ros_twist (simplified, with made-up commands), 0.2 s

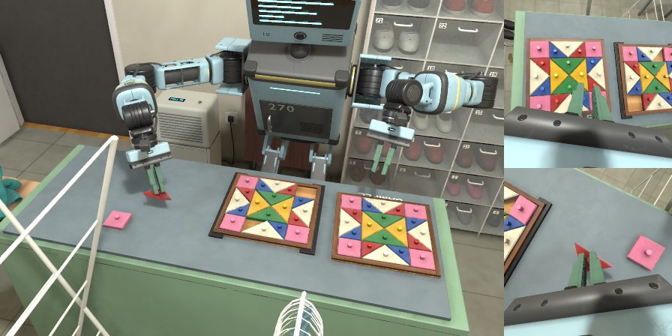R 650 -300 90, 35 33 -87, 68 -73 0, 8. L 524 284 176, 54 -14 -83, -24 -97 1, 15. Base. Camera 1488 163 858, -78 -18 -60, -24 97 1

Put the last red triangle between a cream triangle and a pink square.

right_twist: {linear: {x: 0.005, y: 0.257, z: -0.001}, angular: {x: -0.01, y: 0.00, z: 0.72}}
right_gripper: {position: 0.005}
left_twist: {linear: {x: 0.000, y: 0.000, z: 0.000}, angular: {x: 0.00, y: 0.00, z: 0.00}}
left_gripper: {position: 0.015}
cmd_vel: {linear: {x: 0.000, y: 0.000}, angular: {z: 0.00}}
